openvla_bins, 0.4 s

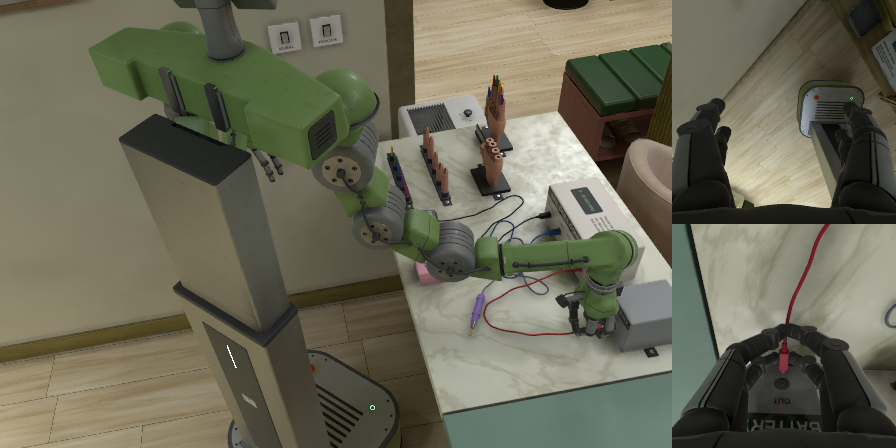R 555 232 1368, 8 72 69, -22 -67 71, 0, tips 18 -1 147, 18 8 147, -18 10 146, -18 -12 145. L -233 -170 1823, 11 71 70, 79 36 -49, 126, tips 18 74 147, 18 -74 147, -18 -74 147, -18 74 147. Base. Camera 1227, -11 -71 -70

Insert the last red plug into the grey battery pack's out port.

132 127 128 128 132 132 0 128 128 128 128 128 128 128 128 128 128 128 128 128 128 128 128 128 128 255 128 128 128 128 128 128 128 128 128 128 128 128 128 128 128
